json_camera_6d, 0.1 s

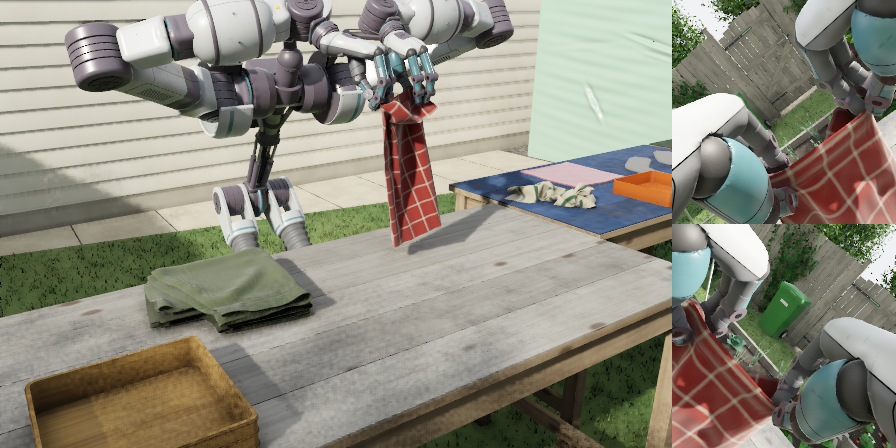R 85 -263 1292, 23 97 10, 80 -13 -59, 0, tips 23 58 152, 30 75 154, 6 59 152. L 186 -292 1381, 23 97 10, -45 1 89, 0, tips 23 -50 151, 29 -70 154, 6 -70 153. Base. Camera 1383, -2 -94 -33
{"right": {"position": [0.085, -0.263, 1.292], "rotation": [0.557, -0.212, 0.803, 0.798, -0.130, -0.588], "gripper": 0.000, "thumb": [0.023, 0.058, 0.152], "index": [0.030, 0.075, 0.154], "middle": [0.006, 0.059, 0.152]}, "left": {"position": [0.186, -0.292, 1.381], "rotation": [-0.866, 0.246, -0.436, -0.447, 0.012, 0.894], "gripper": 0.000, "thumb": [0.023, -0.050, 0.151], "index": [0.029, -0.070, 0.154], "middle": [0.006, -0.070, 0.153]}, "base": [0.000, 0.000, 0.000]}

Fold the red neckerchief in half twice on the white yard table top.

{"right": {"position": [0.084, -0.262, 1.291], "rotation": [0.572, -0.209, 0.794, 0.789, -0.126, -0.601], "gripper": 0.000, "thumb": [0.025, 0.083, 0.139], "index": [0.029, 0.059, 0.148], "middle": [0.006, 0.054, 0.149]}, "left": {"position": [0.187, -0.295, 1.380], "rotation": [-0.857, 0.251, -0.450, -0.462, 0.015, 0.887], "gripper": 0.000, "thumb": [0.025, -0.073, 0.141], "index": [0.029, -0.053, 0.147], "middle": [0.006, -0.063, 0.150]}, "base": [0.000, 0.000, 0.000]}
